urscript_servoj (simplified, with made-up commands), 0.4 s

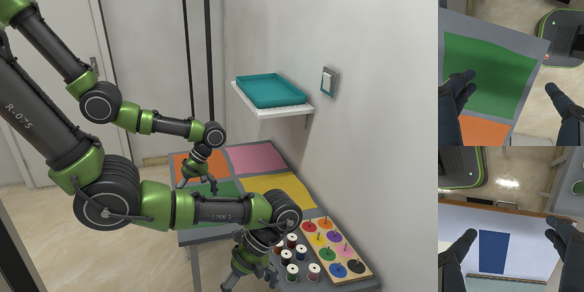R joints 11 17 59 -9 -115 -14, 471 -316 121, 0 0 -100, 100 3 0, 107, tips 0 -63 146, 12 61 147, -12 61 147. L joints -17 22 51 10 -112 15, 485 78 121, 0 0 -100, -100 4 0, 107, tips 0 63 146, 12 -62 147, -12 -62 147. Torso joints 845. Base. Camera 243 -698 777, 34 80 -50, 91 -41 -3
right: servoj([0.1995, 0.2948, 1.0377, -0.1635, -2.0119, -0.2497])
right: rq_move(39)
right: set_thumb([0.000, -0.063, 0.146])
right: set_index([0.012, 0.061, 0.147])
right: set_middle([-0.012, 0.061, 0.147])
left: servoj([-0.2986, 0.3885, 0.8966, 0.1780, -1.9607, 0.2671])
left: rq_move(38)
left: set_thumb([0.000, 0.063, 0.146])
left: set_index([0.012, -0.062, 0.147])
left: set_middle([-0.012, -0.062, 0.147])
set_torso([0.845])
set_base([0.000, 0.000, 0.0000])

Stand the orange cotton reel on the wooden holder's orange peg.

right: servoj([0.1621, 0.2892, 1.0549, -0.2930, -1.9818, -0.4566])
right: rq_move(108)
right: set_thumb([0.000, -0.045, 0.146])
right: set_index([0.012, 0.043, 0.147])
right: set_middle([-0.012, 0.043, 0.147])
left: servoj([-0.3229, 0.3642, 0.9387, -0.0094, -2.0018, -0.0138])
left: rq_move(104)
left: set_thumb([0.000, 0.045, 0.146])
left: set_index([0.012, -0.044, 0.147])
left: set_middle([-0.012, -0.044, 0.147])
